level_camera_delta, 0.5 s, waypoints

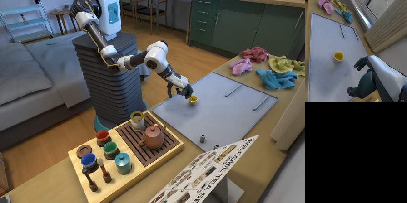R 102 503 654, 0 100 0, 100 0 -5, 59, tips 15 10 124, 24 84 125, 6 84 125, -10 40 66, -22 40 59. Base. Camera 631, -3 63 77, 100 4 0

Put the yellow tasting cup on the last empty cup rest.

R588553577501490501501t500499500i500500500m500500500r500500500l500500500
